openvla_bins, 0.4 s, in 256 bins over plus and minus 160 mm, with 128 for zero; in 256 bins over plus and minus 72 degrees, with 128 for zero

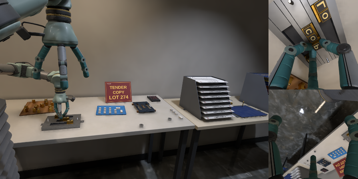R -209 -36 452, -6 96 29, -43 -29 86, 142, tips 0 -82 147, 71 41 147, -71 41 147. L -465 166 980, -3 98 18, 28 18 -94, 10, tips 0 24 148, 6 -5 145, -6 -5 145. Base. Camera 519, 6 -96 -29

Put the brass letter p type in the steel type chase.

128 128 128 128 128 128 255 128 128 128 128 128 128 128 128 128 128 132 130 128 128 128 0 128 128 128 128 128 128 128 128 128 128 128 128
